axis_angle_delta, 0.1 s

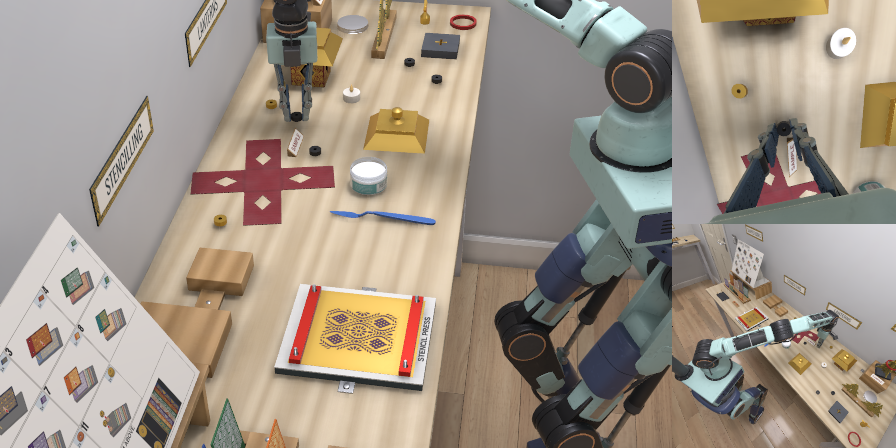R 552 -430 42, 0 0 -100, -99 15 0, 23. Base. Camera 739 1319 1157, -11 -77 -63, -99 17 -3

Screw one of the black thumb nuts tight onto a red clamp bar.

position: 0.3 2.5 4.2; rotation: 0.00 0.00 1.00 6.6; gripper: 1.6
base: 0.0 0.0 0.0
